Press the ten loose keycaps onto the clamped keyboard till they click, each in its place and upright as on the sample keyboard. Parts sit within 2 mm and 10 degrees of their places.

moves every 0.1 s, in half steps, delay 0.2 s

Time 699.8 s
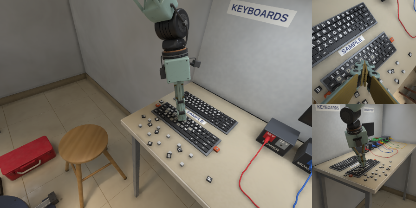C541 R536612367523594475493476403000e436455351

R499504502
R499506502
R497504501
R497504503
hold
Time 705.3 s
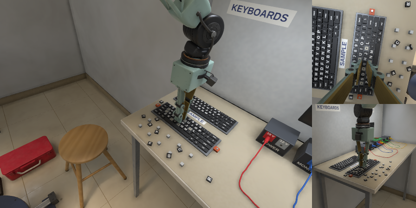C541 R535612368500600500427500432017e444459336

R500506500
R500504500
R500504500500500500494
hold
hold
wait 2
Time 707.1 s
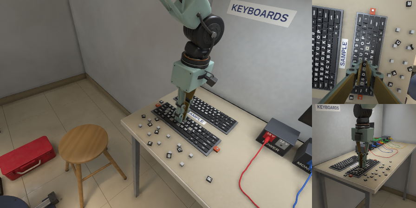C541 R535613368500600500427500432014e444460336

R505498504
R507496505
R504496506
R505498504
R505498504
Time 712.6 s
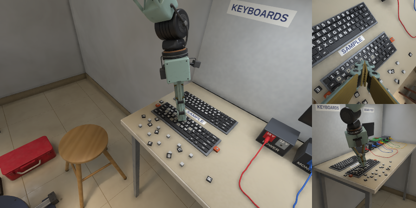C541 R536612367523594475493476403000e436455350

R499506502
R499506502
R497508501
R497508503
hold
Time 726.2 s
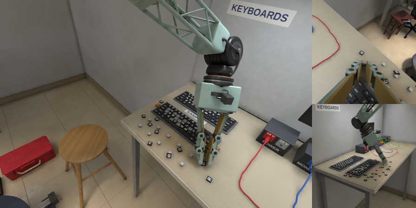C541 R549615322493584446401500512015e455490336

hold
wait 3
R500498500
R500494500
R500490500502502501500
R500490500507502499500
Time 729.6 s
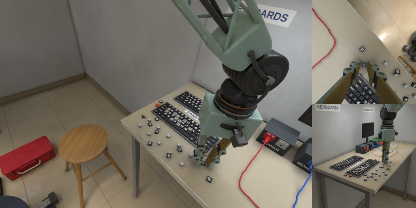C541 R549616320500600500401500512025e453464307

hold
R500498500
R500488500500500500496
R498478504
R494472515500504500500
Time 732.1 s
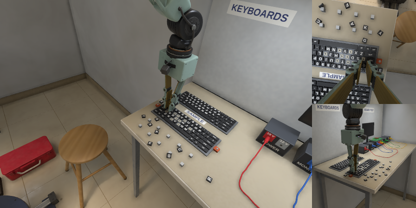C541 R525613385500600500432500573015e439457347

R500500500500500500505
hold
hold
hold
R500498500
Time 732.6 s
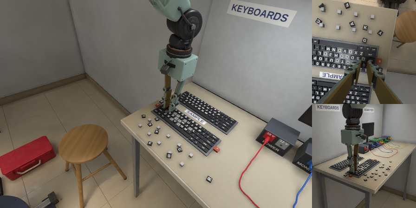C541 R525613385500600500432500573020e439457347

R500494500500500500480
hold
hold
hold
hold
R500506500
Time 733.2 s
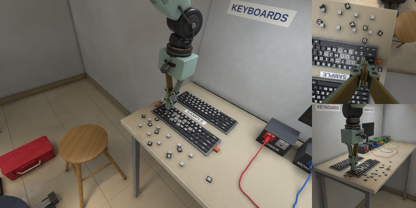C541 R525613385500600500432500573000e439457347

R500514500
R500528500
R500538500
R500540500
hold
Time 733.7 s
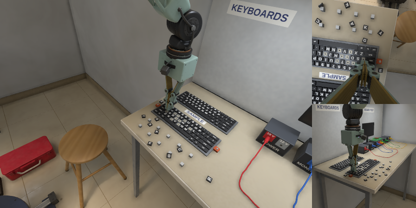C541 R525614385500600500432500573000e439458347

hold
R500516500
R498496499498498499519
R485484494500486500500
R468476488500468500500
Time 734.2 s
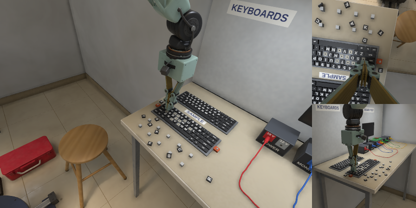C541 R525614385500600500432500573000e439458347

R447482477500446500500
R430492471500426500500
R421496466499418502500
R419498465499416502500
R421502466498420504500
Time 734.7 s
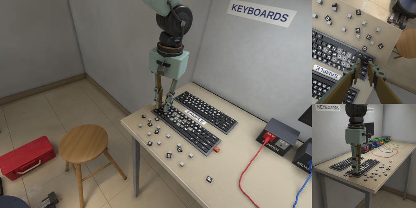C541 R514611381501600500410501544025e434447345

R438506473498436504500
R458508482498456504500
R478518490498478505500
R493522497
R500524500
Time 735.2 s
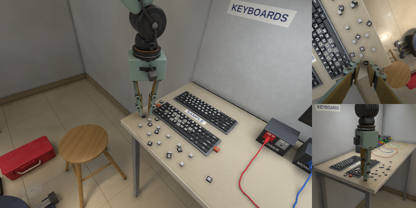C541 R497611373502600501402502482025e428435342

R500518500
R502508501500500500500
R502502501
hold
hold
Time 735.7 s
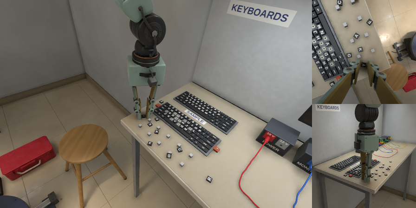C541 R496616373499600500402499479025e430439343

R500500500500500500488
hold
hold
hold
R500500500500500500496
hold
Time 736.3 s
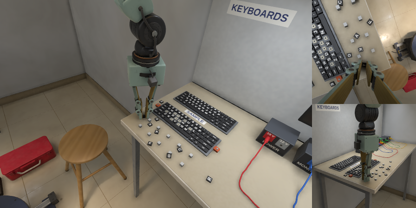C541 R496616373500600500402500479015e430439343

R500494500
R500482500
R509474500500498500500
R523472497500492500500
R551480494500482500500
R583488490500472500500
R609496486500464500500
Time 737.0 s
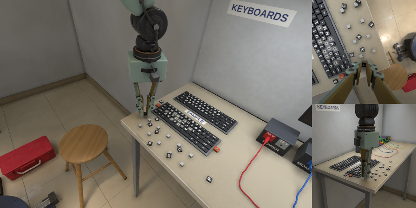C541 R498611373500600500403500476015e429437342

R622500486501460498500
R622504486502460496500
R618506486501460494500
R597510488501466494500
R568512490501478494500
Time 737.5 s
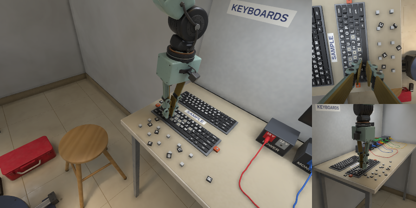C541 R528610369497600500417498444015e443457337

R539514495501488494500
R515514500
R502512501
R499510502
hold
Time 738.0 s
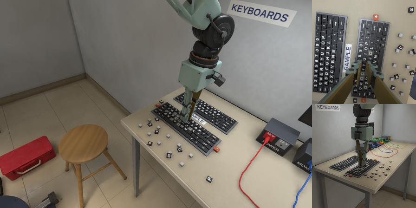C541 R541612368499600500426499432015e447465336

R500502500
hold
hold
R500500500500498500510
R500500500500498500505
hold
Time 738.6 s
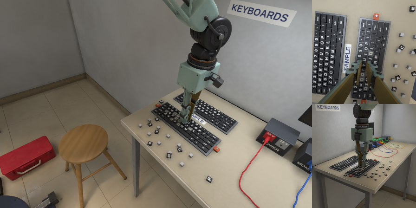C541 R541613368500600500427500432015e447465336

hold
hold
R500498500
R500494500500500500490
R500494500500500500480
hold
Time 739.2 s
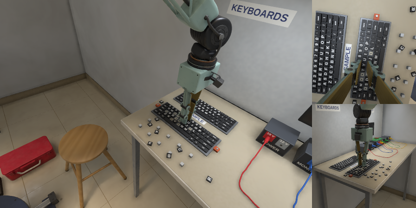C541 R541613368500600500427500432017e447465336

hold
R500502500
R500506500
R500514500
R500528500
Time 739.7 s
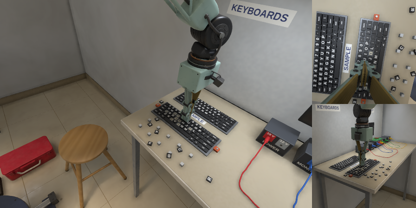C541 R541613368500600500427500432000e446464336

R500538500
R500540500
hold
hold
R500512500
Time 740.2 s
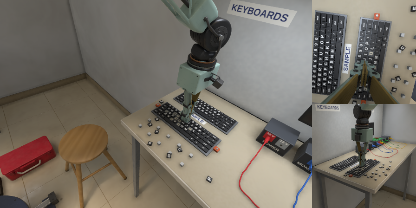C541 R541614368500600500427500432000e447466336

R498488499500502500519
R497478488500506500500
R493476471500510500500
R486490442500518500500
R481496418500528500500
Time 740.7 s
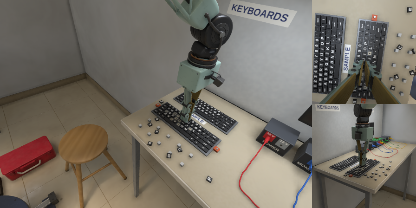C541 R540611366500600500425500434013e446463335

R475494402500534500500
R474498399499536502500
R475502402499534502500
R477502407499530502500
R482504431499522502500
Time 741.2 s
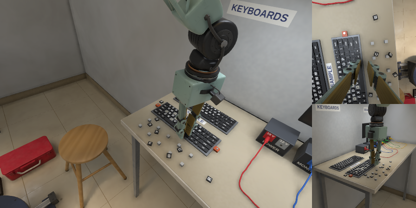C541 R535611344501600500410501457025e445453323

R489510456498516504500
R495518481
R499524493
R500522500
R499518502
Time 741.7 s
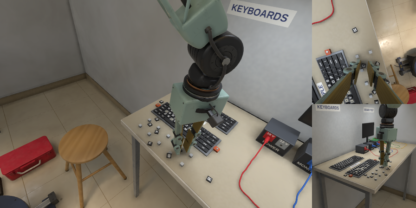C541 R531613330500600501404500471025e445449314

R500508500
hold
R502500501
hold
R500500500500500500488
hold
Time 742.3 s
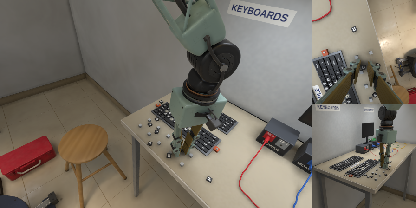C541 R531616330500600500404500471025e446452314

R500500500
hold
R500498500500500500496
R500488500
R499478502
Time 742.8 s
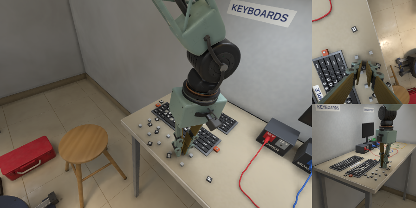C541 R531616330500600500404500471015e446452314

R498472514500496500500
R498476530500490500500
R495484557498480499500
R493490582500472500500
R492496599500468500500
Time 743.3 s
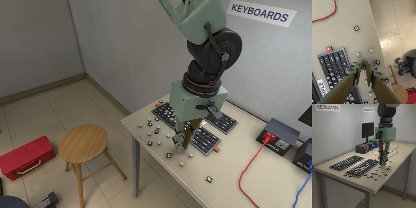C541 R531611333500600500405500468015e444449315

R491500601500466500500
R490504598500466500500
R491506590503468499500
R494508569503476499500
R497510542503486499500
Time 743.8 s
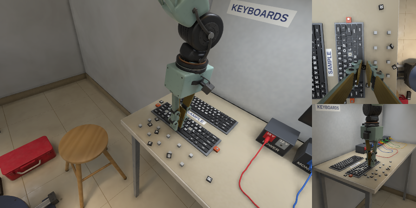C541 R529610357500600499418499442015e442451331

R500512520502494501500
R500514504
R500512500
R498506499503500499500
hold
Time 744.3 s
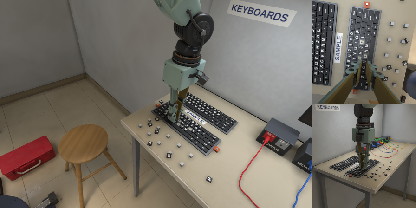C541 R528613368500600499426499432015e441455337

hold
hold
R501502498499500502510
R500500500500500500505
hold
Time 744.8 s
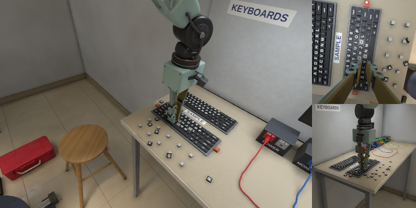C541 R528613368500600500426500432015e442454337

R500502500
hold
R500498500
R500494500
R500494500500500500480
hold
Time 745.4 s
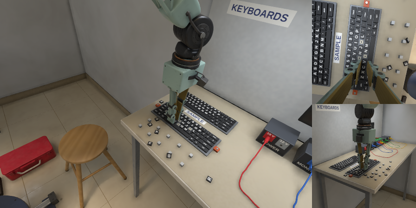C541 R528613368500600500426500432020e442454337

hold
hold
hold
hold
R499500502
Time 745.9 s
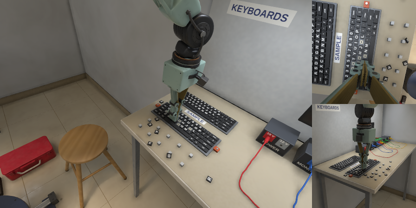C541 R528613368500600500426500432000e441454337

R496500505
R495504507
R497510503
R500522500
R500534500
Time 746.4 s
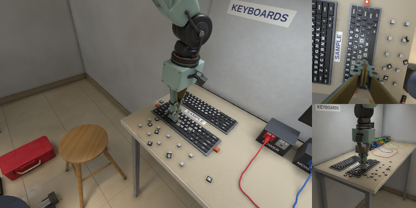C541 R527613369500600500426500432000e441454337

R500538500
R500540500
hold
hold
R500516500
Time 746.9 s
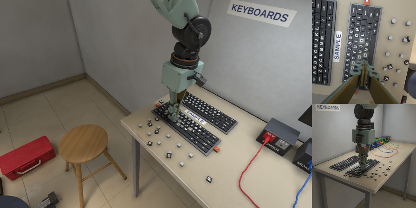C541 R527614369500600500426500432000e442455337

R499496497500498500519
R491484490500494500500
R482478477500488500500
R465480454500478500500
R451490433500470500500
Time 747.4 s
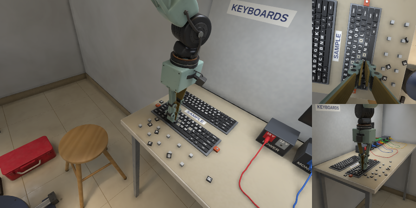C541 R526612367500600500428500430013e441453337

R439494419500464500500
R436498417499462502500
R437500420498462504500
R443502427498464504500
R457506444498472504500
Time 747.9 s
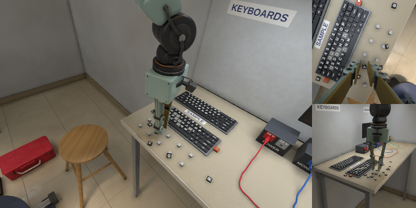C541 R512610349502600501452501412025e436439327

R474510465497484503500
R489518484497492503500
R498522495
R500522500
R500516500
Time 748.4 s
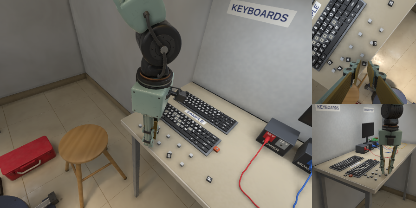C541 R504613338501600501469501405025e434434320

R500508500
R500504500
hold
hold
hold
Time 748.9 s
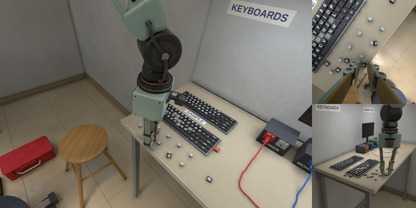C541 R504616338500600500469500405025e436437321

R500502500500500500488
hold
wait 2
R500498500500500500496
R500488500
R501478503
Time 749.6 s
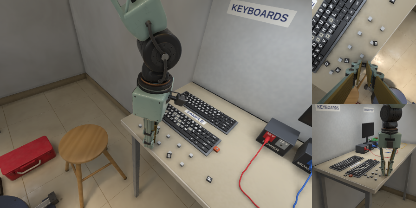C541 R504616338500600500469500405015e436437321

R510472511500506500500
R524474526500512500500
R544482550499522502500
R560490572500530500500
R573498587500536500500
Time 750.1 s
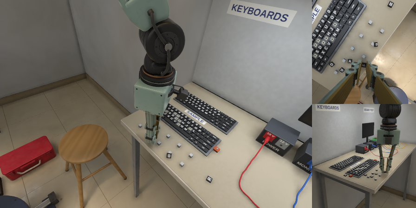C541 R506611340500600500465500406015e434435322

R576502590501540498500
R575504588502540496500
R568508580502536495500
R552510562502526495500
R533514540502516495500
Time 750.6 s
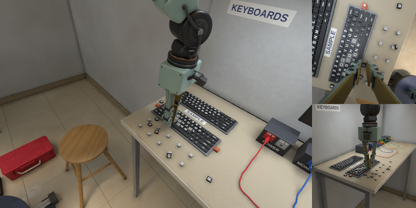C541 R526610364498600499434497425015e441453336

R516514518
R505512504503502497500
R500510500
R500508500
hold
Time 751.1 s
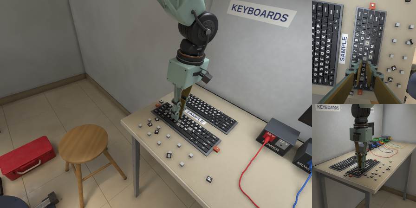C541 R532612371500600499426499432015e443458339

hold
hold
R499500497
hold
R498500499
R498502499500500500510
